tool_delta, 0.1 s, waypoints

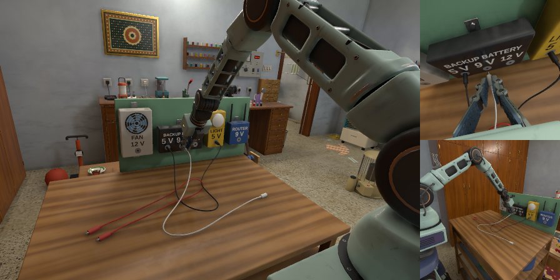R -79 342 872, -27 79 55, 89 -1 45, 11. Base. Camera 470, 2 33 94, 100 -6 0

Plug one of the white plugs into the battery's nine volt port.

R503500502499500502489 B500500500
